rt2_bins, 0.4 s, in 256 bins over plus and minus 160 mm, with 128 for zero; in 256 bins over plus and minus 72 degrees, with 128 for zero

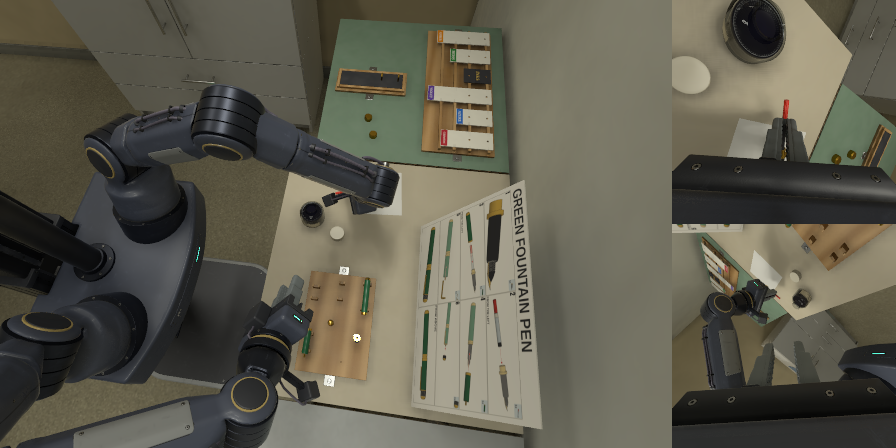R 452 -40 274, 0 82 -57, -65 -43 -62, 24. L 509 280 56, -33 40 -86, -30 81 50, 5. Base. Camera 575 -185 895, -9 40 -91, 99 14 -4

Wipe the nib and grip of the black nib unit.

0 128 128 128 128 128 128 200 127 129 109 128 128 128 254 128 128 128
